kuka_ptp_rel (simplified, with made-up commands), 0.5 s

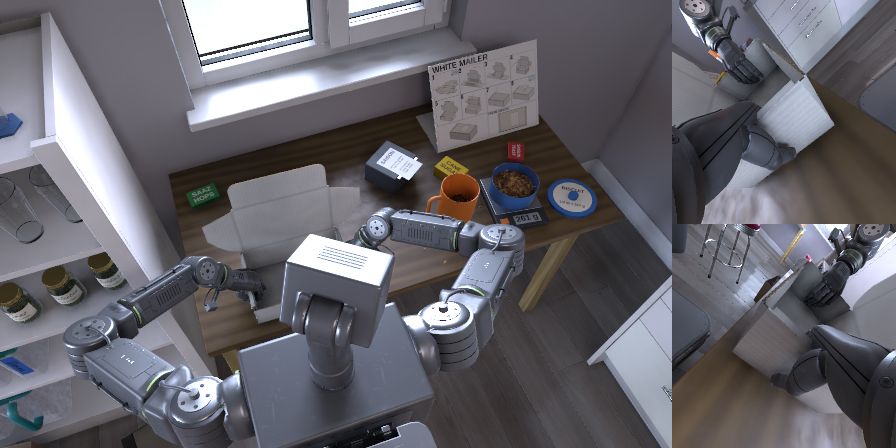R joints 57 52 -83 97 98 -48 -56, 450 -151 24, 1 1 -100, 6 100 1, 5, tips 13 28 104, 18 45 106, 3 46 106, -11 46 102, -24 47 92. L joints 70 44 -100 94 106 -42 -57, 459 107 26, 1 0 -100, 2 100 0, 5, tips 13 -32 103, 18 -49 105, 4 -50 105, -10 -50 102, -23 -50 92. Torso joints 705. Base. Camera -223 55 1261, 55 -15 -82, -31 -95 -3

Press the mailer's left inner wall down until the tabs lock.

R: PTP_REL {A1 0.01, A2 0.09, A3 -0.02, A4 0.18, A5 -0.09, A6 0.05, A7 0.12}
R: GRIP(0.0)
R: SET_index({index_x -0.4, index_y 1.7, index_z 0.7})
L: PTP_REL {A1 -0.11, A2 0.92, A3 0.93, A4 0.78, A5 0.89, A6 -0.07, A7 -0.59}
L: GRIP(0.0)
